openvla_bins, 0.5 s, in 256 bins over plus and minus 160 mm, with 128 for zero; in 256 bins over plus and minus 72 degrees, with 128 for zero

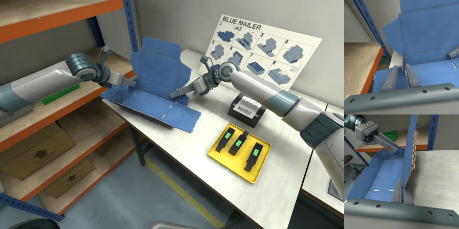R 6 -90 739, -80 25 55, 43 -41 81, 2. L -200 -148 752, 32 0 95, 89 35 -30, 30. Base. Head 9 48. Camera 527, 0 -66 -75

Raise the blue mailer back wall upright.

131 130 125 149 130 115 0 92 157 96 89 116 90 123 128 128 128 128 128
